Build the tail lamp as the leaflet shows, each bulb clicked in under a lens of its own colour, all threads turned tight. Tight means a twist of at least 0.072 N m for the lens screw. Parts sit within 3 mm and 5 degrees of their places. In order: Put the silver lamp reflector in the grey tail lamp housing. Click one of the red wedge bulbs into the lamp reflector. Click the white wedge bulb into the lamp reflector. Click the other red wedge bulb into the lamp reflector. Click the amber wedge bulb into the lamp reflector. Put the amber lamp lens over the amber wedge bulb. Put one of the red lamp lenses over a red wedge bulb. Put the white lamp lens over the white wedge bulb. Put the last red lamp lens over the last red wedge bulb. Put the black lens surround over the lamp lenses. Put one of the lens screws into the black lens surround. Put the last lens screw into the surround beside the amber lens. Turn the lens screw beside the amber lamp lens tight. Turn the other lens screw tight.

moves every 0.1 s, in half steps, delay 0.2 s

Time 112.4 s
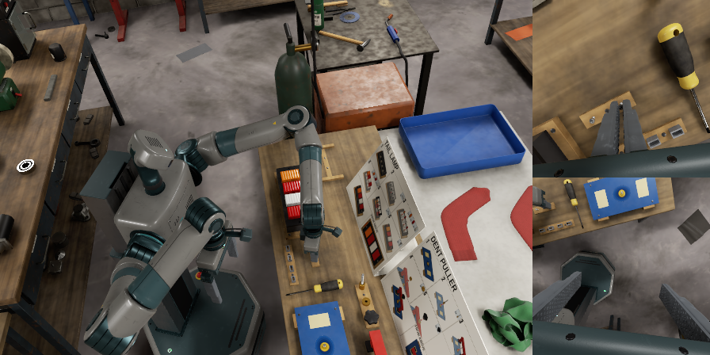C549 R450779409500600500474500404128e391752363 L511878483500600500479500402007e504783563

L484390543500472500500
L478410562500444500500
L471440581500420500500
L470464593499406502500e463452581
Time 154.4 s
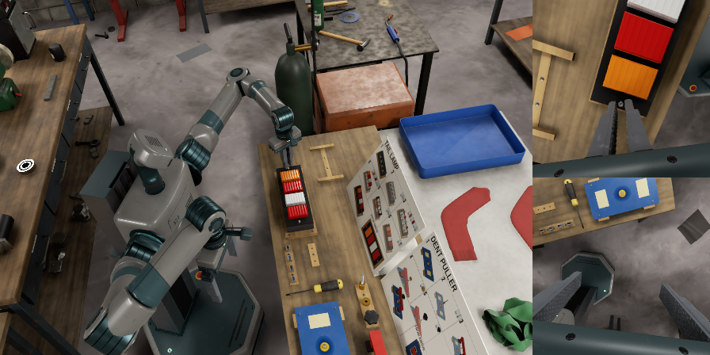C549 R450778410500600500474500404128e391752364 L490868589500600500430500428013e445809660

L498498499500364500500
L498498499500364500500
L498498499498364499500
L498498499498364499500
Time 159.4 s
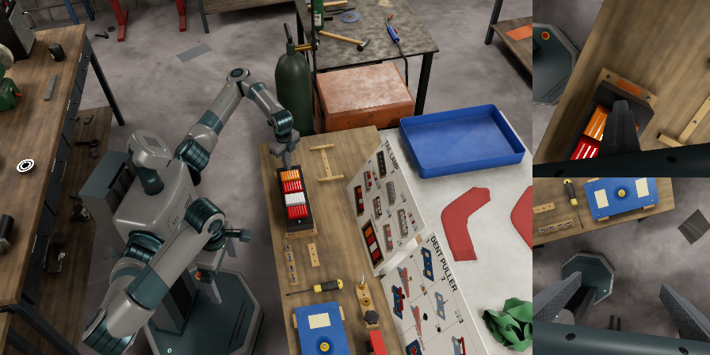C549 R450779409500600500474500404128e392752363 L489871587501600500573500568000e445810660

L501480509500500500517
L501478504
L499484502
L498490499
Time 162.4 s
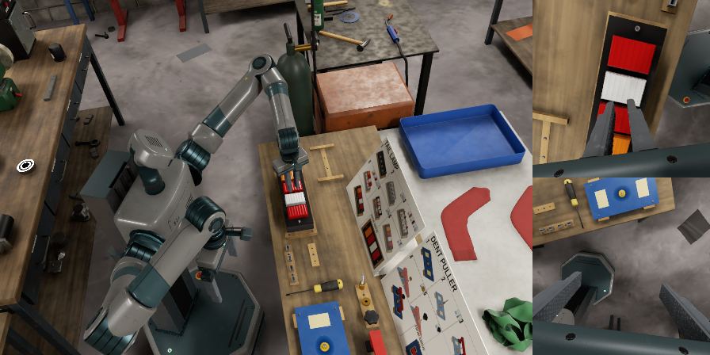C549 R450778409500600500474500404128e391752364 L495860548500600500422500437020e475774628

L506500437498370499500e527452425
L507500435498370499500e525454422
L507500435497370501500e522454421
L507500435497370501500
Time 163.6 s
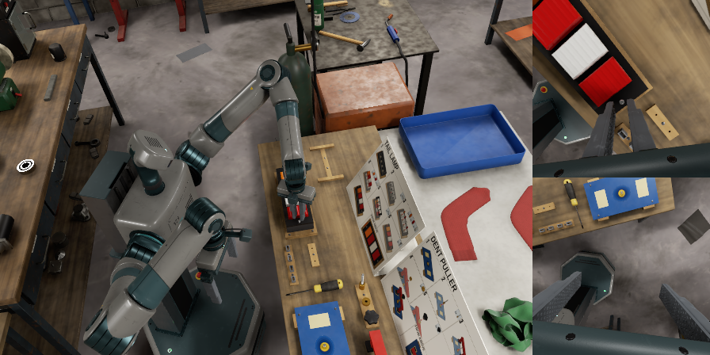C549 R450779409500600500474500404128e391751363 L498866518500600500593500464020e486756591

hold
hold
hold
L499498502
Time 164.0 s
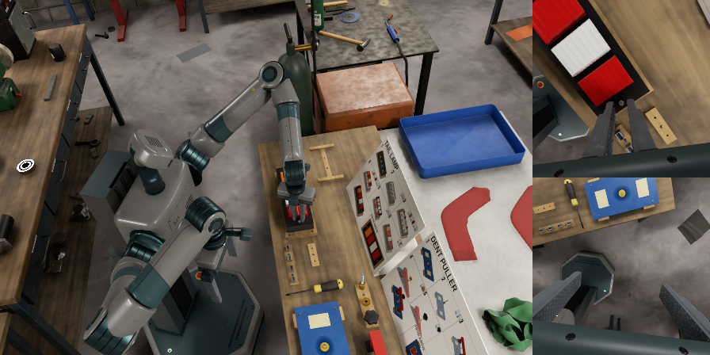C549 R450779409500600500474500404128e391751363 L498867518500600500594500466020e486757591

L501498504
hold
hold
hold
L499510502500500500493
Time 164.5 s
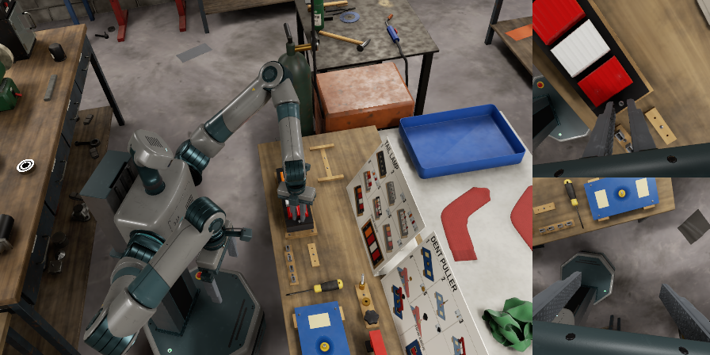C549 R450779409500600500474500404128e391751363 L498867519500600500594500466020e486757592

L499518502
L499522502
L497518501
L497510501
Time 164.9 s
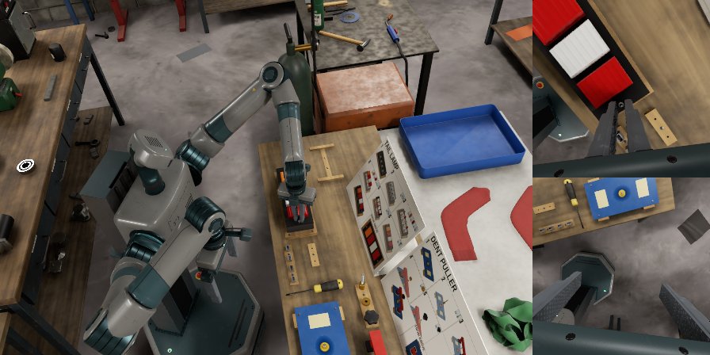C549 R450779409500600500474500404128e391751363 L499869519500600500594500466013e487758591

L497504501500500500487
hold
L497500501500508500500e508512502
L498500499500548500500e526562530
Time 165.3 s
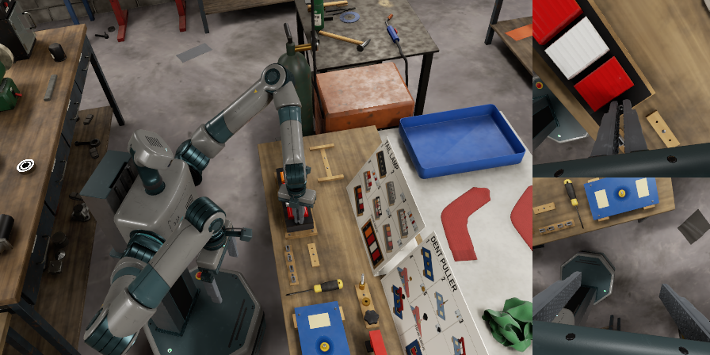C549 R450779409500600500474500404128e391751363 L499871519500600500594500466007e488759591

L497500501500592500500e540604551
L497500501500622500500
L497500501497632501500
L497500501500634500500
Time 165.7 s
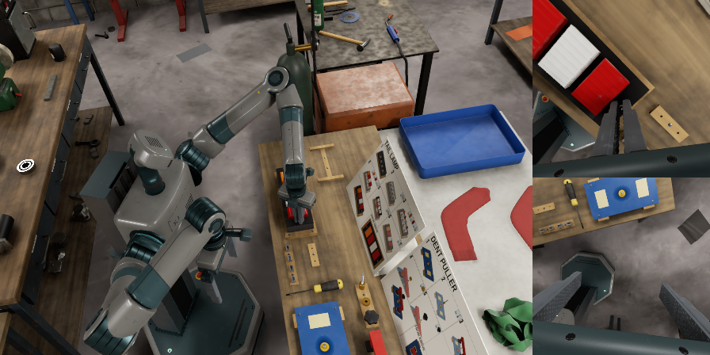C549 R450779409500600500474500404128e391752363 L499871519500600501576500435007e493771597

L497500501500636500500
L497500501500636500500e510530508
L497500501500636500500
L497500501500636500500
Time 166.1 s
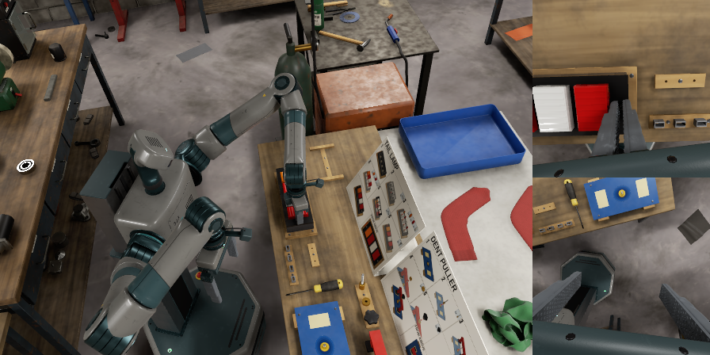C549 R450779409500600500474500404128e391751363 L499871519500600500503500400007e495778600

L497500501500636500500e507524504
L499500502500634500500
L499500502500634500500
L499500502500636500500e506522502
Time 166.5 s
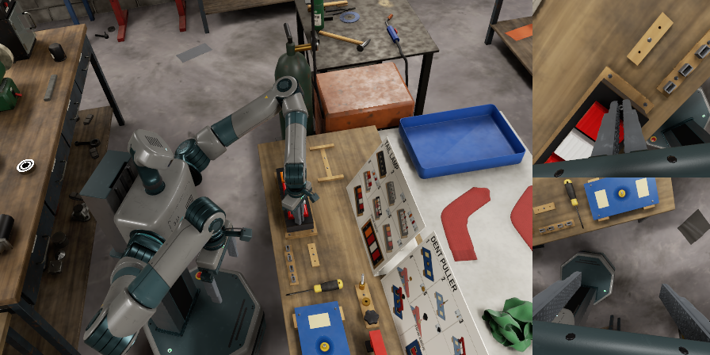C549 R450779409500600500474500404128e391751363 L499871518500600500427500432007e496782601

L499500502500636500500
L499500502501636498500
L499500502501636498500e506518500
L499500502501636498500
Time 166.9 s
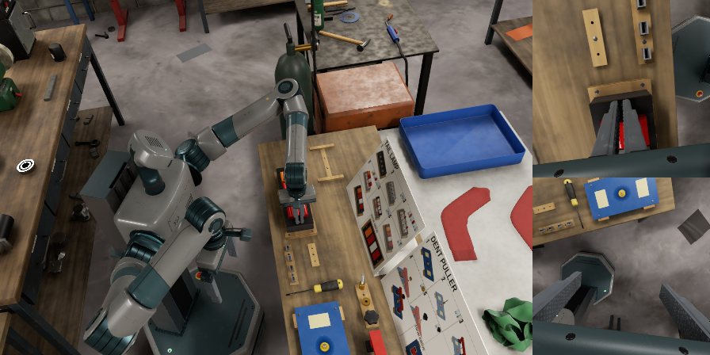C549 R450779409500600500474500404128e391752364 L499871518500600500400500510007e497786602

L499500502500634500500
L499500502500634500500e504516499
L499500502500636500500
L499500502501636498500
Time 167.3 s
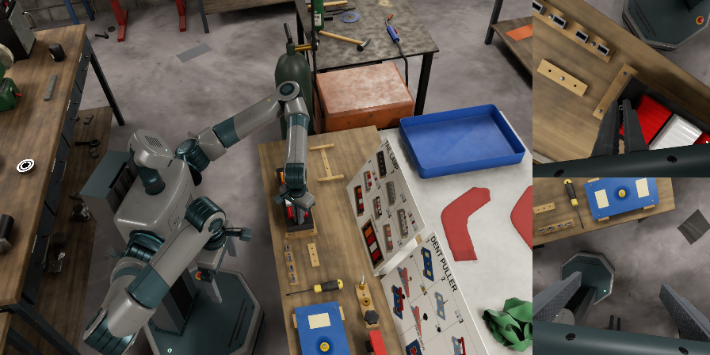C549 R450779409500600500474500404128e391751363 L498871519500600500441500581007e498790602

L499500502498636499500e503520503
L499500502498636499500
L499500502500636500500
L499500502500632500500e504516499
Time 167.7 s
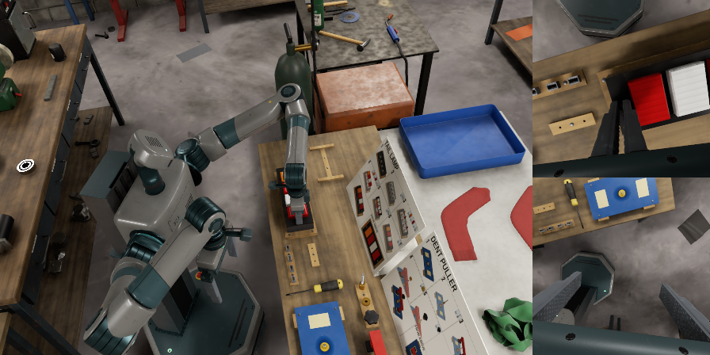C549 R450779409500600500474500404128e391752364 L498871519500600500522500598007e498792603

L499500502500596500500
L499500502500552500500
hold
hold
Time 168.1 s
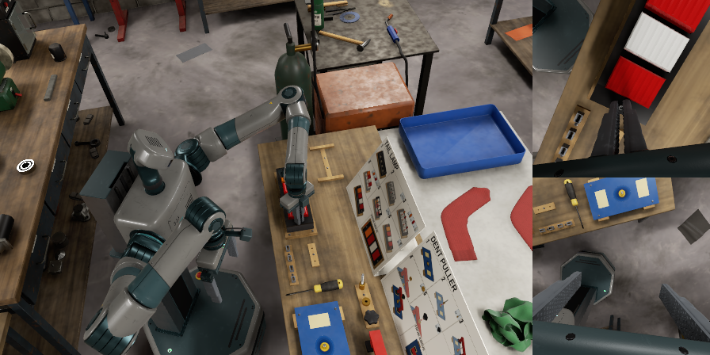C549 R450778409500600500474500404128e391751363 L498871519500600500580500560007e499795603

hold
L499500502500500500510
L499500502500500500506
hold
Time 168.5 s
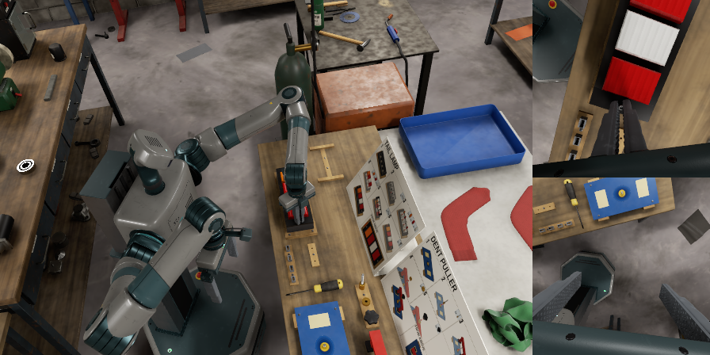C549 R450779409500600500474500404128e391751363 L498871519500600500583500556013e499795603

hold
L498496499499498497500
L498488499499480497500
L497480501500454500500
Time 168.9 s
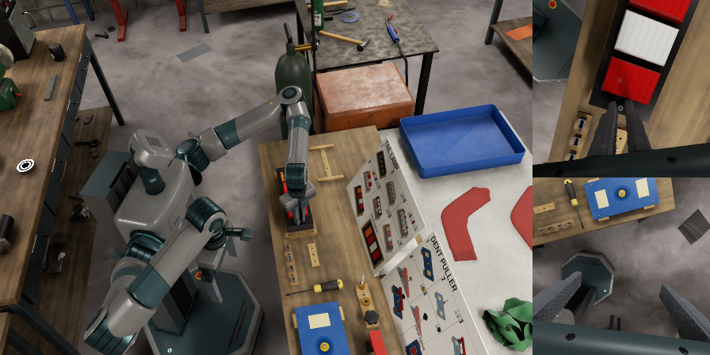C549 R450779409500600500474500404128e391751363 L499871519500600500583500557013e499795603

L497480501500420500500e496480499
L497488501500390500500e496476494
L497494501500374500500e497482497
L498498499500368500500
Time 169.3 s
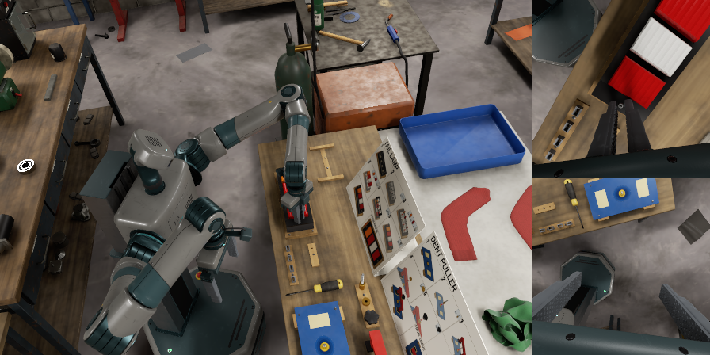C549 R450779409500600500474500404128e391751363 L499868519500600500551500586013e498791603

L499498502500366500500e497484495
L499498502500364500500
L497498501500364500500e495478496
L497500501500366500500
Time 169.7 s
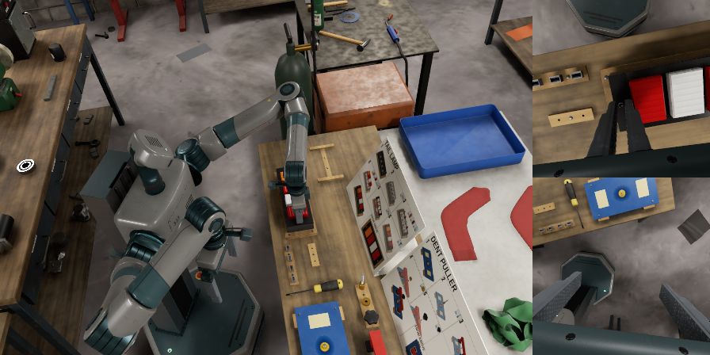C549 R450779409500600500474500404128e391751363 L499868519500600500471500596013e497788603

L497498501500366500500
L497498501500366500500e496480494
L497498501500366500500
L499498502500366500500e494476492
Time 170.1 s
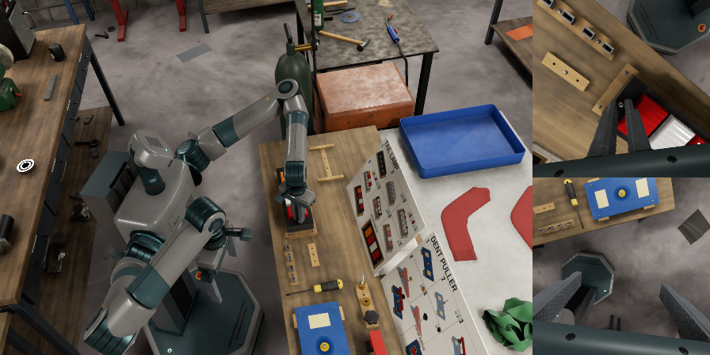C549 R450779409500600500474500404128e391752364 L499868519500600500409500542013e496785602

L498498499500366500500
L500498500500364500500
L498498499500364500500e495474490
L497498501500366500500
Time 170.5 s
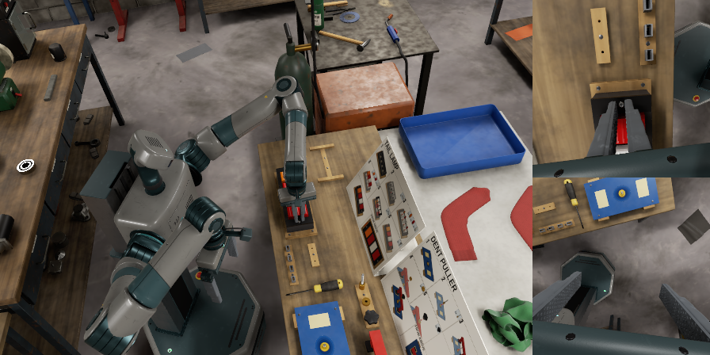C549 R450779409500600500474500404128e391752364 L499868519500600500408500461013e495781601

L497498501500366500500
L497498501500366500500e494478492
L499498502500366500500
L499498502500364500500e491472489
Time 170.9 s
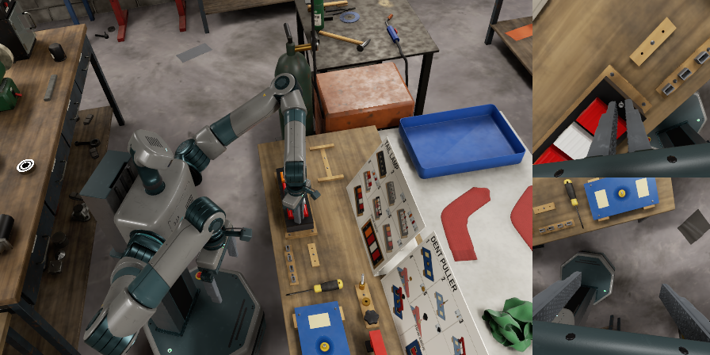C549 R450779409500600500474500404128e391751363 L499868519500600500468500405013e494776600

L497498501500360500500
L497498501500358500500
L497500501500362500500e490468484
L499508502498380499500
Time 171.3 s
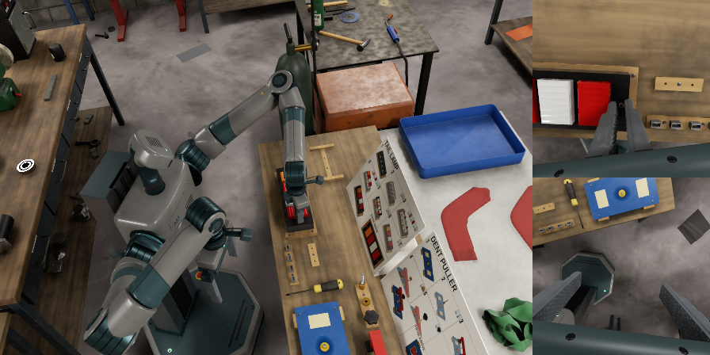C549 R450779409500600500474500404128e391752364 L499868519500600500551500414013e492771598

L499516502499406497500
L497516501500442500500
L497510501
hold
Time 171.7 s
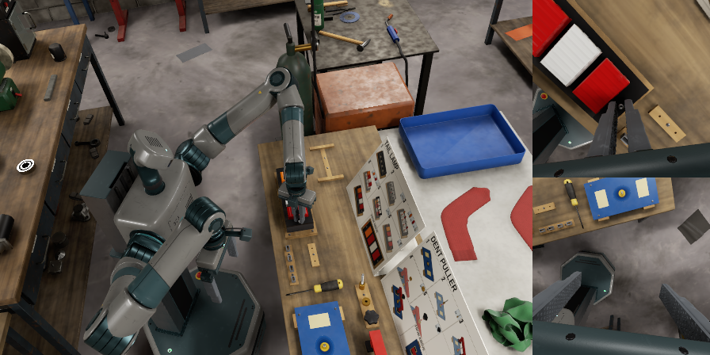C549 R450779409500600500474500404128e391751363 L499870519500600500592500460013e491768596

hold
hold
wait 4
L497498501501500498487
L497498501501508498500
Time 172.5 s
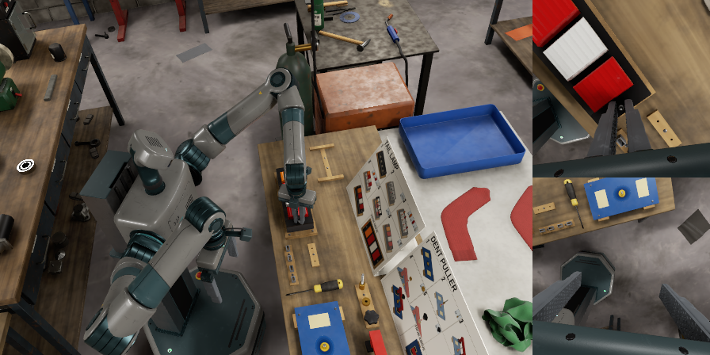C549 R450779409500600500474500404128e391751363 L499871519500600500593500463013e492768596

L498498499500548500500
L496498499500596500500e517546518
L496498499500626500500
L496498499500636500500
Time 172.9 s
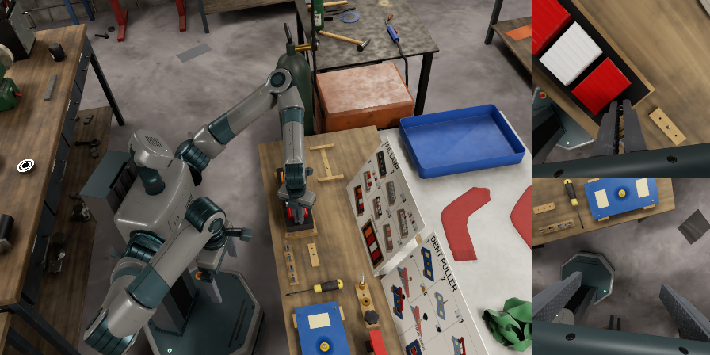C549 R450779409500600500474500404128e391751363 L499871519500600501580500441007e493770597

L496498499499636502500
L496498501499636502500
L496498501499636502500e508530509
L496498501500636500500
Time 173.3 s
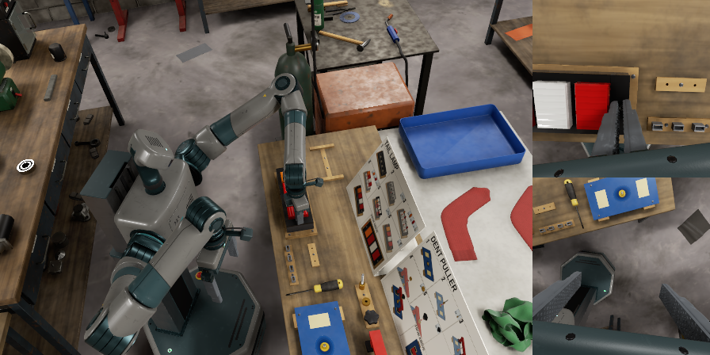C549 R450779409500600500474500404128e391751363 L499871519500600500509500400007e495778600

L496498501500636500500e507522504
L496498501500636500500
L496498501500636500500
L496498501500636500500e506522502
